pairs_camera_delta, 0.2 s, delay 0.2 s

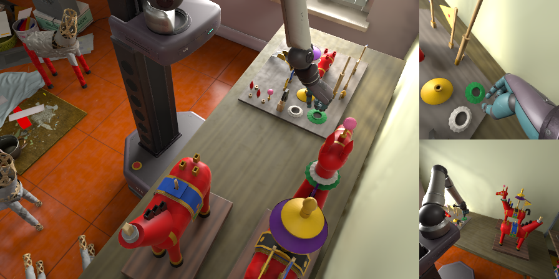R 368 -118 1200, -10 55 83, 96 27 -7, 4, tips 15 33 125, 16 60 126, 6 43 74, -10 41 66, -22 39 59. Base. Camera 1672, 0 -58 -81

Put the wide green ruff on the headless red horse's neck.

position x=+14 y=+11 z=+42 rotation rx=+0.0 ry=-1.0 rz=-2.0 grip=+1 thumb thumb_x=+0 thumb_y=+1 thumb_z=+0 index index_x=+0 index_y=-1 index_z=+0 middle middle_x=+0 middle_y=+0 middle_z=+0 ring ring_x=+0 ring_y=+0 ring_z=+0 little little_x=+1 little_y=+0 little_z=-1 | base forward=+0 left=+0 turn_left=+0.0
